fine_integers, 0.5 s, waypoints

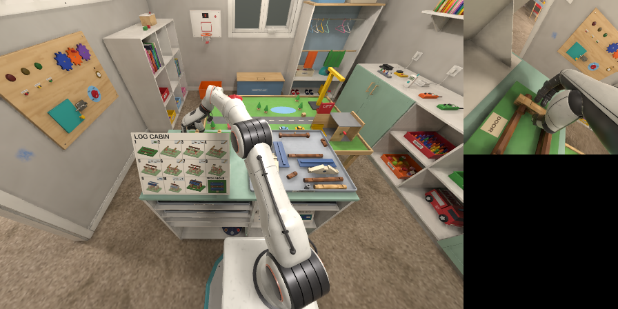R 710 377 71, 0 1 -100, 1 100 1, 29, tips 21 42 176, 34 92 178, 9 92 178, -14 56 92, -31 56 81. Base. Head 0 48. Camera 21 158 692, 67 0 -74, 0 -100 0
71027,37699,7129,-226,-31405,-159,2893,2086,4157,17634,3396,9169,17801,935,9190,17803,-1380,5649,9217,-3075,5604,8099,0,0,0,8,8366

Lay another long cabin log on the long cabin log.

70056,33478,11807,-229,-31409,-160,2931,2169,4158,17634,3394,9178,17800,933,9199,17800,-1380,5749,9417,-3036,5599,8462,-12,-3,1,-13,8361
